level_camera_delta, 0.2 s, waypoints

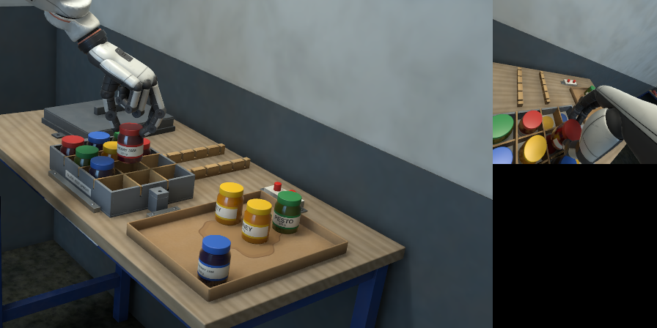R -197 533 1469, 4 100 0, 100 -4 -9, 43, tips 22 33 177, 34 98 178, 9 98 178, -14 62 80, -31 59 72. Base. Camera 690, 4 38 93, 99 -12 0

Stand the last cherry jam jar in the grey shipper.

R500504500500500501485t501518496i499491498m500491497r500500500l501500501 B500501500
